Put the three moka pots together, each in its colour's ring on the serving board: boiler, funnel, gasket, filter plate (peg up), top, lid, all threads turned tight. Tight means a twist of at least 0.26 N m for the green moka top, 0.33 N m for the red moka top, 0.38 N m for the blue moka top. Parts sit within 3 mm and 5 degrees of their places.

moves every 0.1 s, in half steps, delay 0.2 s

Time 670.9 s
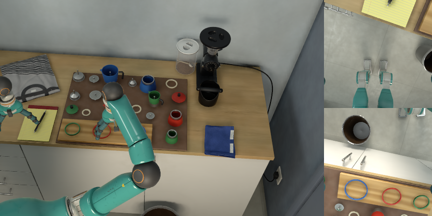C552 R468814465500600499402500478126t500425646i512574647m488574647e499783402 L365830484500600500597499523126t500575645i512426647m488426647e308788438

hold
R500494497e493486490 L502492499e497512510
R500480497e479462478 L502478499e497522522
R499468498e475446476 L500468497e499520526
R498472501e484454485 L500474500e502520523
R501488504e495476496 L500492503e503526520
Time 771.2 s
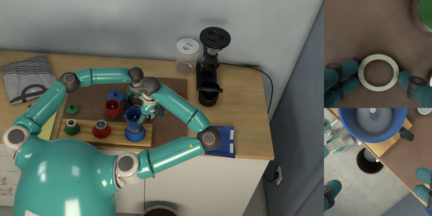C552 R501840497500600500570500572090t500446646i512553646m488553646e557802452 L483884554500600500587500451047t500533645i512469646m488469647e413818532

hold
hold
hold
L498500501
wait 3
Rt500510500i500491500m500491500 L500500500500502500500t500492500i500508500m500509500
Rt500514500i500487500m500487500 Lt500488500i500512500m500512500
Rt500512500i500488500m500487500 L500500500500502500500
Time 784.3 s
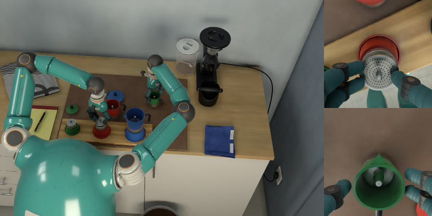C552 R505874563500600500557500582065t500458645i512540647m488540646e536819495 L444863516500600500587500451032t500525645i512476647m488476647e373794536

L500510500
hold
hold
hold
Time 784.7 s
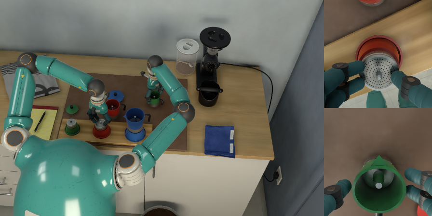C552 R505874563500600500557500582065t500458645i512540647m488540646e536819495 L444865516500600500587500451032t500525645i512476647m488476647e374794536

Rt500509500i500492500m500492500 L498500501500502500500t500493498i500506498m500506498
R500500500500502500500t500512500i500488500m500488500 L498498501t500499499i500501499m500501499
Rt500512500i500488500m500488500 L500496500t500505500i500495500m500495500
Rt500504499i500497499m500497500 L500494500t500507500i500493500m500493500
Rt500511497i500493498m500493498 L500490500t500507500m500493500
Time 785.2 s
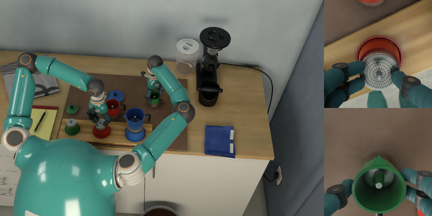C552 R505875563500600500558500582052t500465646i512534647m488534647e536819495 L444865516500600500587500450032t500525645i512476646m488476646e374795536

Rt500519495i500487497m500488497 L498486501t500504500
Rt500520495i500486497m500486497 L493474508m500498500
Rt500521495i500483497m500484497 L481462519500498500500
L455462540
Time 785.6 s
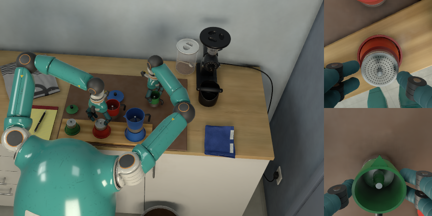C552 R505875563500600500558500582050t500466645i512534647m488533646e536819495 L444862517500600500587500450045t500532645i512470647m488469646e373794536

R497494500 L433472561
R492464496500504500500 L423486571
R482432489500508500500 L422496572e416514490
R463416473500520500500e492454493 L420506571500500500500e418516486
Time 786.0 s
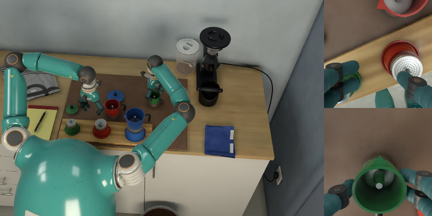C552 R505872563500600500559500581050t500467645i512534647m488533646e536818495 L431855529500600500587500451046t500532645i512469647m488469646e356794535

R442416461500532500500e491450492 L420512571e425522486
R431420454500538500500 L423524571e433528487
R427422452500540500500 L427532569500500500500e443528487
R426426450500542500500 L440532557
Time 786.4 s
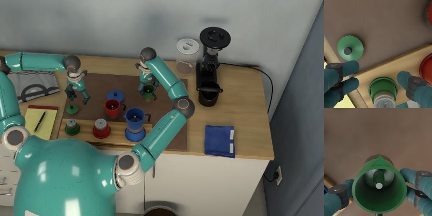C552 R493853555501600500575499567050t500467645i512534647m488533646e534808493 L413858545500600500587499451046t500532645i512469647m488469646e340799532

R422428448500542503500 L455526543
R421434446500544503500 L475516523
R418444446500546500500
R410470442500550500500
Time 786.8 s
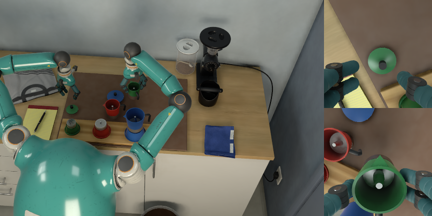C552 R477837543500600501592500539050t500467645i512534647m488533646e529798493 L402863554500600499587499451046t500532645i512469647m488469646e332804530

R407494437500554503500e465466503
R404510437500556503500e461466504
R404518437498554501500
R404522437498554501500
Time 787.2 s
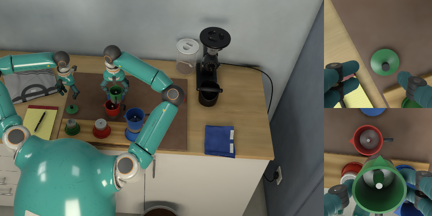C552 R456835530500600501600500501050t500467645i512534647m488533646e521790494 L402863554500600500587500451046t500532645i512469647m488469646e332804530

R407524437500554503500
R407528437501554502500
R408532439500552500500e429468505
R422528448498544501500
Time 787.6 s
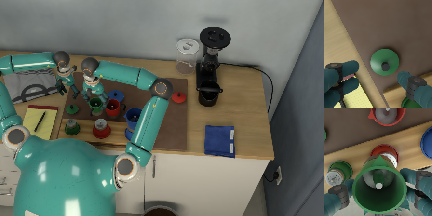C552 R438839517500600500594500466050t500467645i512534647m488533646e512786496 L402863554500600500587500451046t500532645i512469647m488469646e332804530

R440522459500536503500
R467512479501520502500
R490504493
R500500500 L500500500
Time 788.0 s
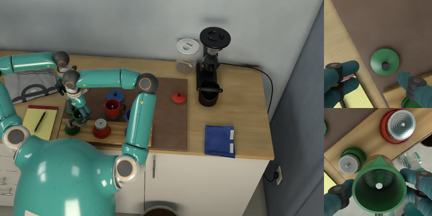C552 R422845506501600500579500439050t500467645i512534647m488533646e496780497 L402863554500600500587500451046t500532645i512469647m488469646e332804530

R501500502498500501500
R496502505
R475510521
R453520537
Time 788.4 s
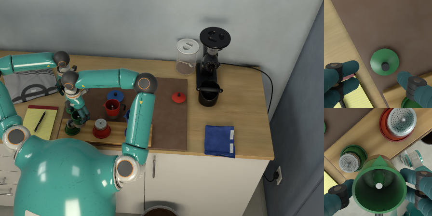C552 R422845506500600500579500439050t500467645i512534647m488533646e496780497 L402863554500600500587500451046t500532645i512469647m488469646e332804530

R448524543501500502500
R454526539
R471532524
R487536509
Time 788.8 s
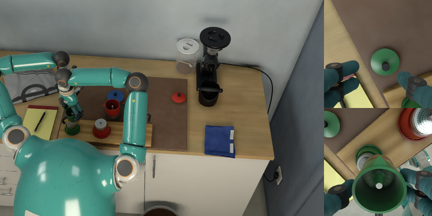C552 R413850514500600500579500439050t500467645i512534647m488533646e488784501 L402863554500600500587500451046t500532645i512469647m488469646e332804530

R497532502
R500528500
R500522500
R500518500
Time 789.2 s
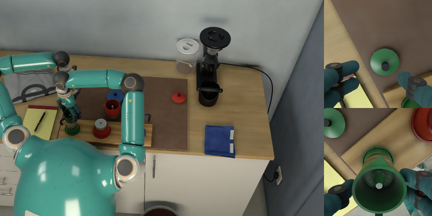C552 R410857516500600500579500439050t500467645i512534647m488533646e483788504 L402863554500600500587500451046t500532645i512469647m488469646e332804530

R500510500
hold
hold
hold
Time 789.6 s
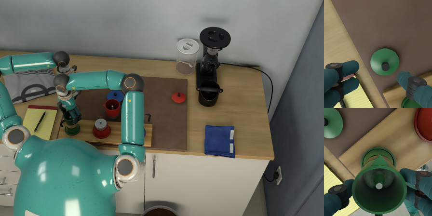C552 R410860516499600500579500439050t500467645i512533647m488533646e483790505 L402863554500600500587500451046t500532645i512469647m488469646e332804530

R500502500500502500500t500510498i500492499m500492499 Lt500509500i500491500m500491500
Rt500501500i500499500m500499500
R500502500500502500500t500499500i500502500m500502500
Rt500498500i500503500m500503500
Rt500497500i500504500m500504500
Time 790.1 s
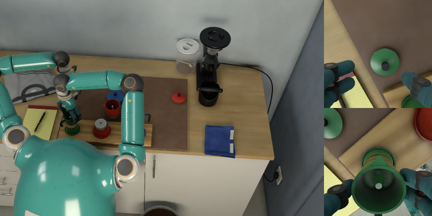C552 R410860516500600500578500438052t500465645i512534647m488534646e483790505 L402863554500600500587500451060t500539645i512462647m488462647e332804530

R503494500500498500500t500492500i500508500m500508500e499492496
R507462500500490500500t500482500i500515500m500515500
R516432498500480500500t500481499i500515500m500515500 L500498497500496500500
R539436496500458500500t500488500m500511500 L503492490500480500500
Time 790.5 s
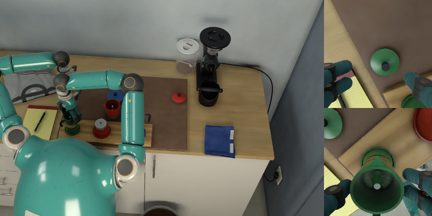C552 R410859516500600500579500439063t500459646i512540647m488539647e483789505 L402863554500600500587500451063t500541645i512461646m488461646e332804530

R559456496500440500500t500497500 L504486482500460500500
R569470496499432498500 L505480474500444500500
R568476497499430498500 L506478471500436500500e499476488
R566480496500428497500 L505476469498432501500
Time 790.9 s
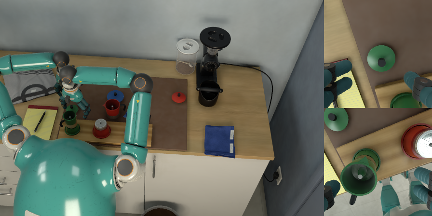C552 R420847516499600500595501470090t500445645i512552647m488552647e492786502 L403861551500600500596500471063t500541645i512461646m488460646e332803529

R568484495500430497500 L505476469498432501500
R569484496499430498500e562516487 L505476469501432502500
R568486497499430498500e560514483 L506476471501432502500
R566488496499430498500 L506478471498432501500
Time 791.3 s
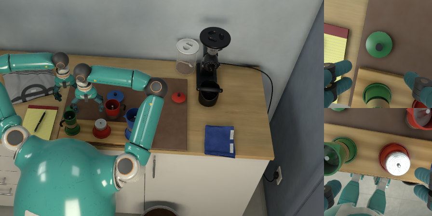C552 R437842515500600500595500530090t500446646i512552647m488552647e510791500 L404855544500600500596500528063t500541645i512461646m488460646e332797526

R566488496500428500500 L506478471498432501500
R566492496500430500500 L505482469500432500500
R566494496500430497500 L505484469500432500500e501478487
R566494496500430497500 L505490469500432500500e503478488
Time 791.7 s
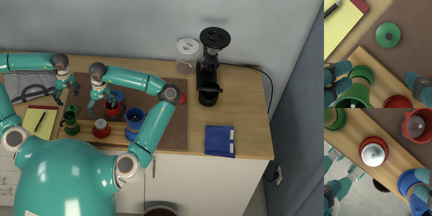C552 R452839514499600500566500575090t500446646i512552647m488552647e523796496 L406850537500600500569500572063t500541645i512461646m488460646e332793525

R566494496499428498500e551512465 L507496470500432500500e506480491
R568498497499428498500e551504458 L507498470498432501500
R568502497499430498500e549510459 L505496469498432501500
R566504496499430498500e547510456 L505498469500432500500
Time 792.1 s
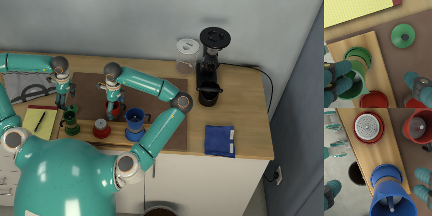C552 R467838513500600501518499598090t500446646i512552647m488552647e535800489 L407849530500600500525500597063t500541645i512461646m488460646e333788522

R565504497500430500500e546510454 L505498469500432500500e504498499
R556504496500440500500e537516463 L506498471500432500500e504498502
R546502498500452497500e525516474 L506498471500432500500e507496502
R527502500500472497500e514510485 L505498469500432500500e507498502
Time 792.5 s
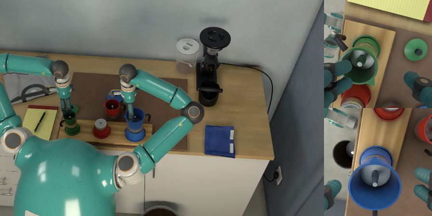C552 R479839513499600500473500596090t500446646i512552647m488552647e543802482 L408848524500600500480500598063t500541645i512461646m488460646e334787521

L505498469500434500500
L504498475500442500500
R497500500500500500500 L503498480500454500500
L502500489498474501500
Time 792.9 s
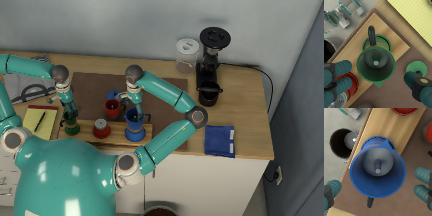C552 R484839512500600501457500590090t500446646i512552647m488552647e546804478 L410848517501600501431500573063t500541645i512461646m488460646e335785521

R500500500 L500500497498490501500
hold
hold
R500520500 L500520507
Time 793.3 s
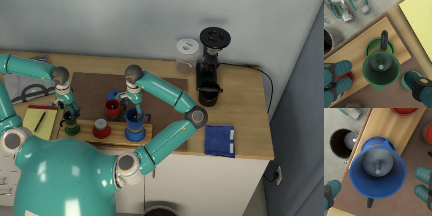C552 R484839512500600501457500590090t500446646i512552647m488552647e546804478 L410848516500600500423500564063t500541645i512461646m488460646e336784521

R501540502498500501500 L499540513
R502544503 L500544510
R501538502 L501538504
R499530498 L500530500
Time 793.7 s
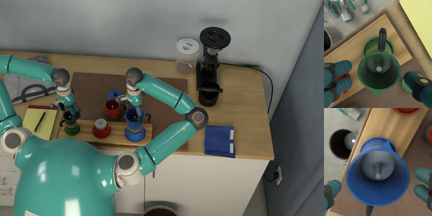C552 R484846513500600500457500590090t500446646i512552647m488552647e548807478 L410854518500600500423500564063t500541645i512461646m488460646e336787523

R500520500 L500520500
R500510500 L500510500
hold
hold
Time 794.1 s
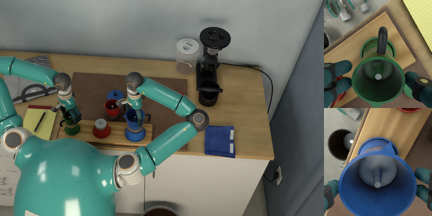C552 R484851513500600500457500590090t500446646i512552647m488552647e548809478 L410859518500600500423500564063t500541645i512461646m488460646e337788524

L500500500
Rt500505500i500497500m500496500 Lt500496500i500504500m500504500
R500500500500502500500t500513500i500489500m500488500 L500500500500502500500t500488500i500512500m500512500
R502500499500504500500 L500500500500504500500i500512500
R502500499500504500500t500497500i500489500m500490500 L500500500500506500500t500497500i500502500m500502500
R500502500500504500500t500508500i500494500 L500502500500506500500t500487497i500507498m500508498
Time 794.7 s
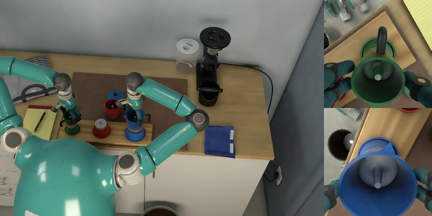C552 R484851512500600500458500591078t500452646i512547647m488547647e549809478 L410859518500600500424500565052t500536646i512467647m488467647e337788524

R500506500500506500500t500522498i500485499m500483499 L500506500500504500500t500474492i500516496m500517496
R500508500500512500500t500536494i500480498m500477498 L500510500500510500500t500469489i500522494m500522494
R502508499500540500500t500533494i500479497m500476497 L502510499500540500500t500471490
R502510499500570500500t500535493i500475496m500472496 L502508499500570500500t500468489i500525493m500525493
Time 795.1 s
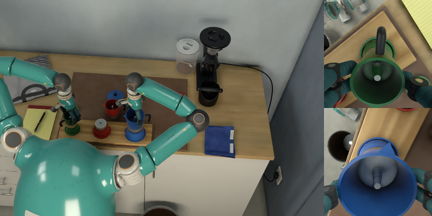C552 R484851513500600500462500592076t500452646i512545647m488546647e549809478 L410860518500600500427500568050t500534645i512467646m488467646e337789524

R500510500498584501500i500474496 L500508500500586500500i500524494
R501508502498588501500 L500510500498590501500
R501508502498590501500 L502510499498590501500
R501510502498590501500 L500508500500588500500
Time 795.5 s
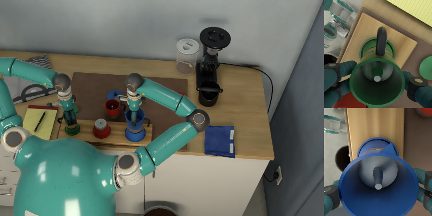C552 R484851512500600501520499598075t500454645i512545647m488546647e549808477 L410860518500600500478500598048t500533645i512468646m488468646e336793527

R500510500498588501500 L500510500500588500500
R502510499498588501500 L500510500498590501500
R503510500498588501500 L500508500498590501500
R500510500498590501500 L500510500500588500500
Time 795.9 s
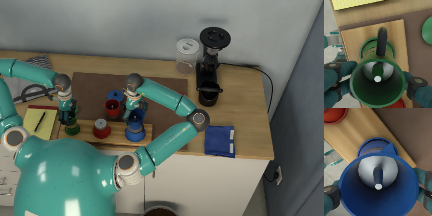C552 R484851512500600501571500571075t500454645i512545647m488546647e549807476 L410860518500600500535500594048t500533645i512468646m488468646e336796528

R500510500498590501500 L500510500500588500500
R502510499498588501500 L500508500500588500500
R502510499498588501500 L500510500499588498500
R502510499500588503500 L499510498499588498500
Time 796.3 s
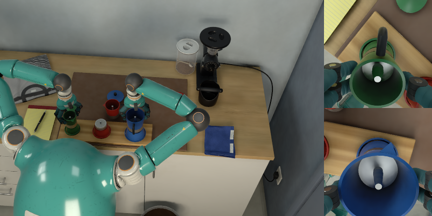C552 R484852513500600501599499511075t500454645i512545647m488546647e548805476 L410860518500600500585500552048t500533645i512468646m488468646e337799530

R502510499500588503500 L500508497500590500500
R500510500500588503500 L500510497500590500500
R500510500500588503500 L500510500497588500500
R500510500500588503500 L500510500497588500500
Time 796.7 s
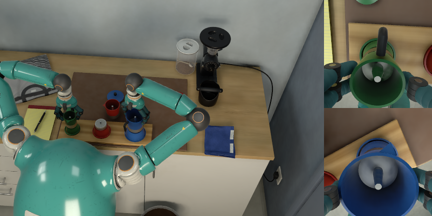C552 R484852513501600501585500448075t500454645i512545647m488546646e548804475 L410860518500600500599500488048t500533645i512468646m488468646e337803532

R500510500500590503500 L499510498499590498500
R500510500501590502500 L499510498499590498500
R500510500501588502500 L500510500500588500500
R500510500501588502500 L500510500498588501500
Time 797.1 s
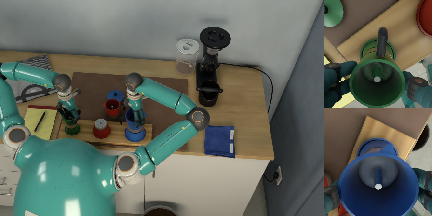C552 R484852513500600500535499406075t500454645i512545646m488546646e548802475 L410861518500600500571500429048t500533645i512468646m488467646e338808534

R500512500501588502500 L500510500497590500500
R500510500501588502500 L500510500497588500500
R500510500503588500500 L500510500497588500500
R500510500502588499500 L500510500497590500500
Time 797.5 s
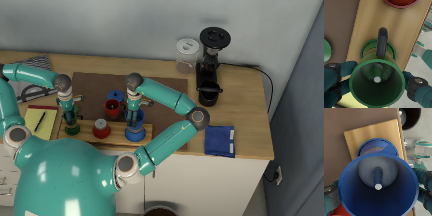C552 R484852512500600499462499407075t500453645i512545646m488546646e548800474 L410861518500600501504501400048t500533645i512468646m488467646e339813536

R500510500500590500500 L498510501498590501500
R500510500500588500500 L500510500498588501500
R500510500502588499500 L500510500498588501500
R498510501502590499500 L500510500497590500500
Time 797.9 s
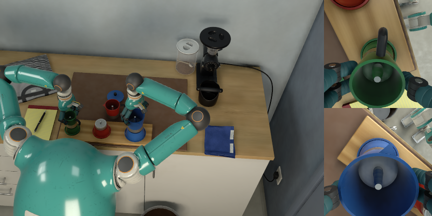C552 R484852512499600500413499450075t500453645i512545646m488546646e548799473 L410861518500600501442501419048t500533645i512468646m488467646e340818538

R500510500500590500500 L501510502498590501500
R500512500500588500500 L501510502498588501500
R498510501499572498500 L501510502498588501500
R500510503499544498500 L501512502498590501500
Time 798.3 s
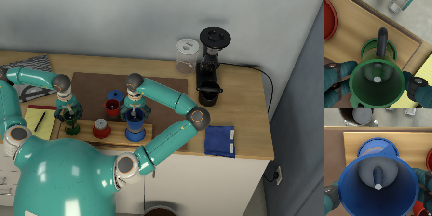C552 R484852512499600500401499515075t500453645i512545646m488546647e547797472 L410861518501600501404501472048t500533645i512468646m488468646e342823539

R501510502500522500500 L501510502498584501500
R501512502500512500500 L501510502498552501500
L501510502498520501500
hold
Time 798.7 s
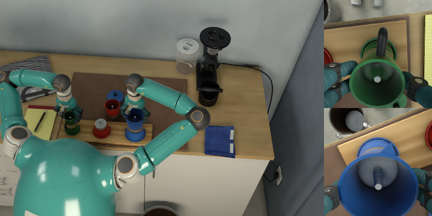C552 R484852512499600501407499536075t500454645i512545646m488546647e547797471 L410861518501600500403501525048t500533645i512468646m488468646e343827540

L503510500501502502500
hold
hold
R501510502t500526496i500480498m500478497e492480493 Lt500476493i500518496m500518496
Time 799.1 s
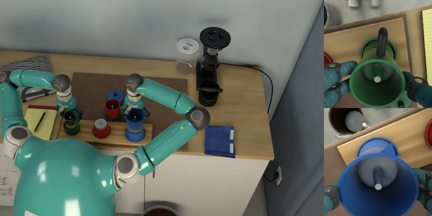C552 R484852512500600501407499537075t500453645i512545646m488546647e547797471 L410861518501600501404500529048t500533645i512468646m488468646e344828540

R501508502t500509500i500493500m500492500 L501508502t500492498i500506499m500506499
R501504502t500499500i500501500m500501500 L500504500t500501500i500499500m500499500
R501496502t500498500i500502500m500502500 L501496502t500502500i500498500m500498500
R500478500t500497500i500503500m500503500 L501476502t500502500i500497500m500497500
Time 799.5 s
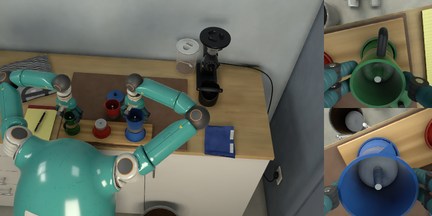C552 R484852512500600501407500537077t500452645i512546646m488547646e546794470 L410861518500600501404500529050t500535645i512468646m488467646e344828540

R500460500500492500500t500497500i500504500m500504500 L500458500500492500500t500503500i500496500m500496500
R500460500500452500500t500494500i500506500m500506500 L499458498500452500500t500504500i500494500m500495500e492440489
R499472498499410498500m500504500 L500470500500408500500t500504501i500495501m500496501e483432483
R498486501499392498500t500498500i500502500m500502500 L500484500500386500500e486454488
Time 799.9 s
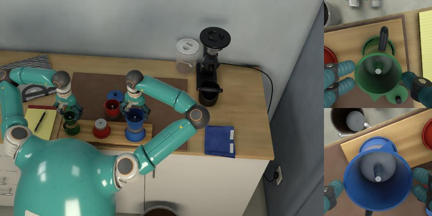C552 R484846512500600500405500530084t500449645i512550646m488551647e546793469 L410855518500600500402500522057t500538645i512464646m488463646e345825540

R498498501499388498500 L500496500500384500500t500501501e491466487
R501502502500388500500 L500502500500384500500
R500500500500388500500 L500502500500382500500
R500500500502388499500e502510506 L500500500500384500500e489474488
